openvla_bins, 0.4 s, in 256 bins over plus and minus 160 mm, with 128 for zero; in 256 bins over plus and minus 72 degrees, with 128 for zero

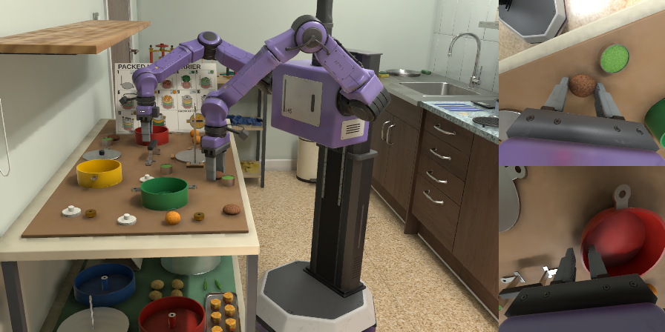R -378 -108 1771, -2 94 33, 5 -33 94, 26. L -104 21 1478, -3 94 33, -42 29 -86, 50. Base. Camera 536, 2 -94 -33

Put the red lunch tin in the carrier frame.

128 128 128 128 127 128 1 128 129 128 128 128 128 123 128 128 128
